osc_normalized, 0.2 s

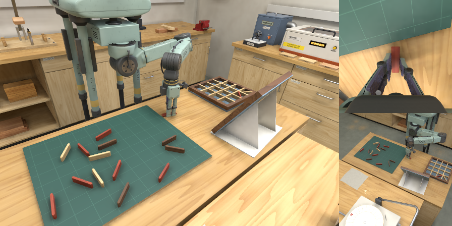R 511 82 19, 0 1 -100, -97 24 0, 20. Base. Camera 1146 -441 548, -65 53 -55, 61 79 4

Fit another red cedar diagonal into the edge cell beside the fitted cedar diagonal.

[0.000, 0.000, 0.000, 0.000, 0.000, 0.000, 0.80, 0.000, 0.000, 0.000]
